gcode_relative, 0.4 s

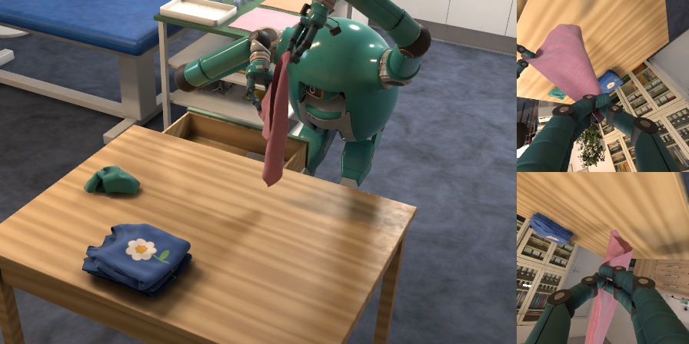R 559 -35 993, 78 42 -47, -60 72 -35, 0, tips 0 -5 146, 12 3 147, -12 5 148. L 622 86 1199, 64 -19 -75, 63 69 36, 0, tips 0 2 144, 12 2 145, -12 -6 148. Base. Camera 2229 759 1978, -76 -36 -55, -44 90 2

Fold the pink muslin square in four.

T1 G91 G1 X6.0 Y-17.4 Z9.2 A-5.7 B0.1 C1.4 S0.4
T2 G91 G1 X-3.2 Y6.9 Z-4.8 A-12.6 B3.6 C5.4 S0.0
